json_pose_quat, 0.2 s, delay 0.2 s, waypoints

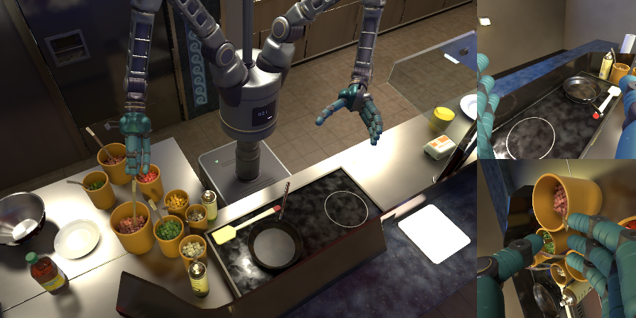R 348 -761 1169, 63 -37 -69, -65 25 -72, 37, tips 0 -36 232, 37 30 234, 0 30 234, -37 30 234. L 677 71 1285, 65 -76 -7, -76 -65 2, 202, tips 0 120 232, 37 -117 234, 0 -117 234, -37 -117 234. Camera 1389 -845 2359, -56 31 -77, 49 87 0
{"right": {"position": [0.348, -0.761, 1.169], "rotation": [0.176, -0.502, 0.770, -0.354], "gripper": 0.037, "thumb": [0.000, -0.036, 0.232], "index": [0.037, 0.030, 0.234], "middle": [0.000, 0.030, 0.234], "ring": [-0.037, 0.030, 0.234]}, "left": {"position": [0.677, 0.071, 1.285], "rotation": [0.291, 0.670, -0.297, 0.615], "gripper": 0.202, "thumb": [0.000, 0.120, 0.232], "index": [0.037, -0.117, 0.234], "middle": [0.000, -0.117, 0.234], "ring": [-0.037, -0.117, 0.234]}}

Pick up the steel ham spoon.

{"right": {"position": [0.347, -0.763, 1.165], "rotation": [0.171, -0.488, 0.782, -0.347], "gripper": 0.031, "thumb": [0.000, -0.034, 0.232], "index": [0.037, 0.031, 0.234], "middle": [0.000, 0.031, 0.234], "ring": [-0.037, 0.031, 0.234]}, "left": {"position": [0.676, 0.071, 1.286], "rotation": [0.292, 0.669, -0.297, 0.616]}}
